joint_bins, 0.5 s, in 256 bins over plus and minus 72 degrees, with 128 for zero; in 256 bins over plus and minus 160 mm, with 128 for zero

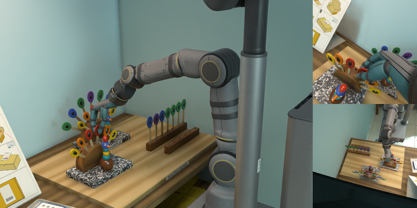R joints -11 1 -14 110 28 35 -15, 507 45 158, 0 29 -96, 100 -1 -1, 4, tips 13 31 105, 19 48 104, 4 48 104. Torso joints 473. Base. Camera -407 950 717, 56 -75 -35, -81 -59 -2

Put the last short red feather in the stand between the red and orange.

128 128 128 128 128 128 128 83 128 116 128 128 139 129 128 139 129 128 128 128 128
